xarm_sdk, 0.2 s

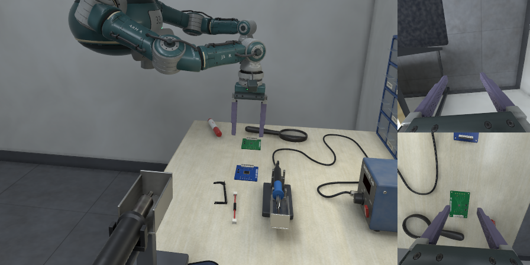R 438 -170 38, 0 0 -100, -100 -1 0, 66. L 397 295 54, 0 0 -100, 0 100 0, 80. Camera 479 -1240 421, -16 93 -34, 99 17 1
right.set_servo_cartesian([438.3, -169.9, 38.1, 179.8, 0.0, -89.7])
right.set_gripper_position(696)
left.set_servo_cartesian([397.0, 295.3, 54.4, 180.0, 0.0, -180.0])
left.set_gripper_position(850)

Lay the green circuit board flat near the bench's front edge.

right.set_servo_cartesian([446.1, -169.8, 23.1, 179.9, 0.0, -89.7])
left.set_servo_cartesian([397.1, 295.2, 54.4, 180.0, 0.0, -180.0])
